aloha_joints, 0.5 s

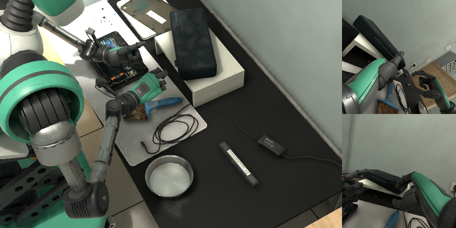R joints 29 23 -55 105 111 36 -69, 533 52 146, 57 48 -67, 79 -7 61, 32, tips 15 23 125, 24 70 125, 6 70 125, -10 40 66, -21 39 59. L joints 43 53 -64 80 27 49 105, 518 148 129, 7 -100 3, -100 -7 -2, 0, tips 67 -95 80, 23 -42 60, 6 -41 60, -12 -35 47, -29 -43 56. Torso joints 6. Camera 126 -988 1412, 24 56 -79, 88 -47 -6
[0.743, 0.920, -1.109, 1.390, 0.467, 0.850, 1.835, 0.00, 0.067, -0.095, 0.080, 0.023, -0.042, 0.060, 0.006, -0.041, 0.060, -0.012, -0.035, 0.047, -0.029, -0.043, 0.056, 0.507, 0.407, -0.962, 1.835, 1.936, 0.629, -1.208, 0.33, 0.015, 0.023, 0.125, 0.024, 0.070, 0.125, 0.006, 0.070, 0.125, -0.010, 0.040, 0.066, -0.021, 0.039, 0.059, 0.006]

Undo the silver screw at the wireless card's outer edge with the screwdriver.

[0.447, 0.765, -0.795, 1.494, 0.828, 0.717, 1.383, 0.00, 0.065, -0.096, 0.079, 0.023, -0.045, 0.056, 0.005, -0.044, 0.056, -0.012, -0.037, 0.046, -0.029, -0.044, 0.055, 0.509, 0.405, -0.961, 1.835, 1.942, 0.629, -1.214, 0.33, 0.015, 0.023, 0.124, 0.024, 0.069, 0.125, 0.006, 0.070, 0.125, -0.010, 0.041, 0.066, -0.021, 0.039, 0.059, 0.006]
